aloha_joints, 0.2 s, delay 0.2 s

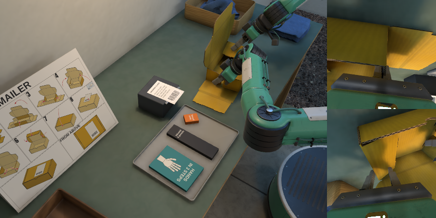R joints 104 25 -111 100 -112 53 -96, 677 -29 67, 53 23 -82, -9 97 21, 40. L joints 88 41 -98 108 53 -72 76, 660 171 18, 55 2 -83, -2 100 1, 2. Torso joints 457. Base. Camera 335 1044 838, 37 -56 -74, -82 -57 1
[1.538, 0.716, -1.702, 1.882, 0.926, -1.254, 1.327, 0.02, 1.817, 0.442, -1.941, 1.744, -1.955, 0.917, -1.668, 0.36, 0.457, 0.000, 0.000, 0.000]

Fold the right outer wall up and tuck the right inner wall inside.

[1.521, 0.708, -1.716, 1.867, 0.909, -1.238, 1.322, 0.00, 1.830, 0.330, -2.029, 1.727, -2.068, 1.027, -1.601, 0.30, 0.456, 0.000, 0.000, 0.000]
